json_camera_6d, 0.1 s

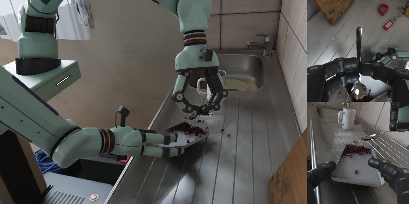R 28 104 714, 77 5 64, 63 13 -76, 86, tips 0 -60 177, 15 31 176, -15 65 178. L 125 30 656, 9 99 4, -96 10 -24, 0, tips 0 12 159, 15 -7 160, -15 -7 160. Camera 469, -11 -88 -47
{"right": {"position": [0.028, 0.104, 0.714], "rotation": [0.126, -0.990, -0.066, 0.631, 0.131, -0.765], "gripper": 0.086, "thumb": [0.000, -0.060, 0.177], "index": [0.015, 0.031, 0.176], "middle": [-0.015, 0.065, 0.178]}, "left": {"position": [0.125, 0.030, 0.656], "rotation": [0.247, 0.014, -0.969, -0.965, 0.100, -0.244], "gripper": 0.000, "thumb": [0.000, 0.012, 0.159], "index": [0.015, -0.007, 0.160], "middle": [-0.015, -0.007, 0.160]}}

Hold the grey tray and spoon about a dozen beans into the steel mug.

{"right": {"position": [0.029, 0.105, 0.713], "rotation": [0.175, -0.975, -0.135, 0.640, 0.217, -0.737], "gripper": 0.071, "thumb": [0.000, -0.036, 0.175], "index": [0.015, 0.031, 0.176], "middle": [-0.015, 0.029, 0.175]}, "left": {"position": [0.126, 0.027, 0.662], "rotation": [0.274, -0.124, -0.954, -0.952, 0.104, -0.287], "gripper": 0.000, "thumb": [0.000, 0.010, 0.157], "index": [0.015, -0.004, 0.158], "middle": [-0.015, -0.004, 0.158]}}
